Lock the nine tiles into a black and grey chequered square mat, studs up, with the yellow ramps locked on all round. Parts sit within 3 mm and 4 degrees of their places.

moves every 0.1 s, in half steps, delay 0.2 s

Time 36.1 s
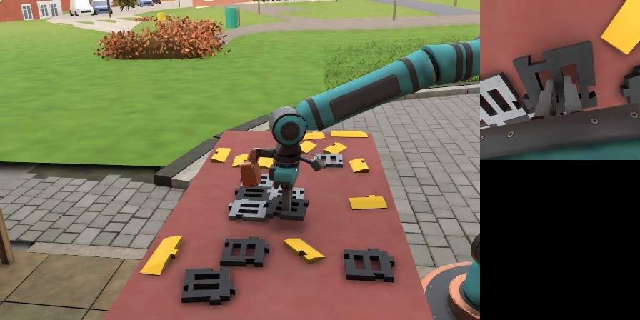C521 R522644524500600499475499403013

R500508523
R503502509500498500500
hold
hold
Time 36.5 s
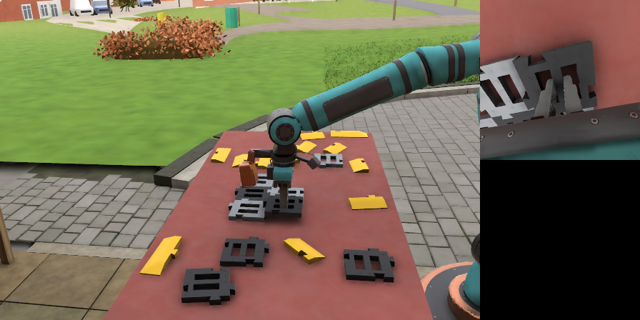C521 R521647531500600500482500402013

hold
R501496499496500498500
R501496499494500497500
R501500499494500497500
R503504500
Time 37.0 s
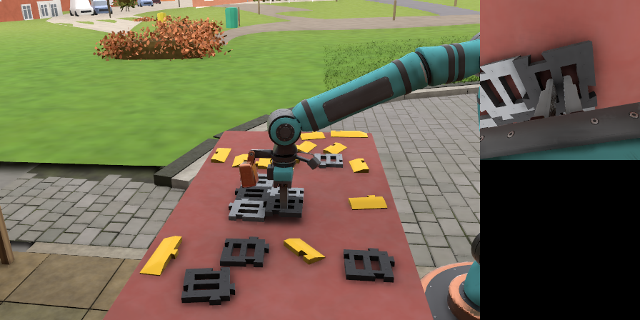C521 R521647531501600499482499402013

R500506503
R498506504
R498510504503500503500
R501516501506500503500
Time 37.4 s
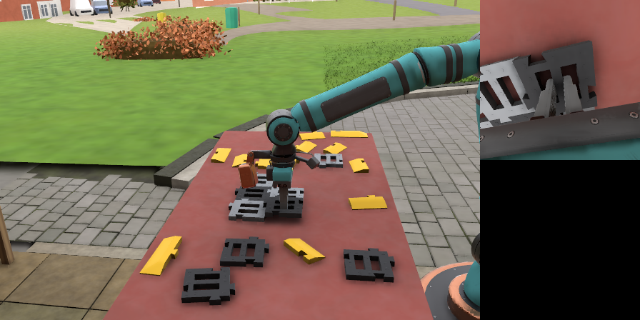C521 R521648531502600497482498402013

R503520500506500503500
R503520500
hold
R503502500
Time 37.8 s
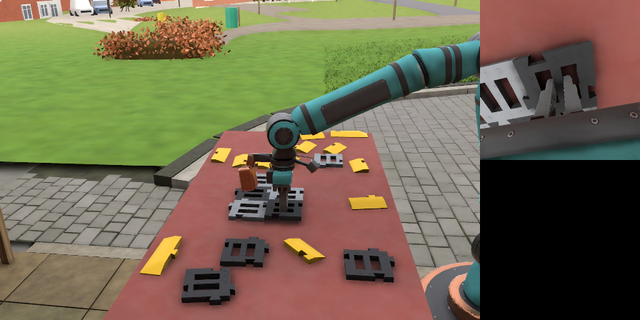C521 R521651532501600500482500402013

hold
hold
R503498500501500501512
hold
hold
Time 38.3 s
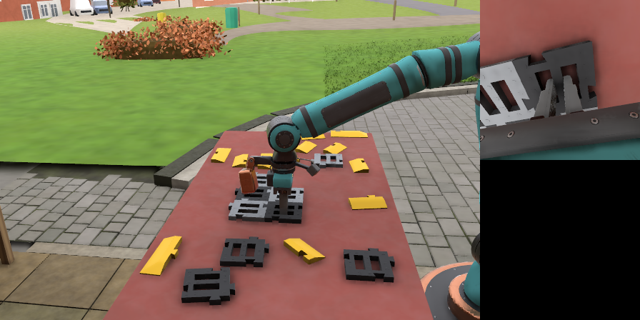C521 R521652532500600500482500402013

hold
R501484501
R501458501
R507440493499506501500
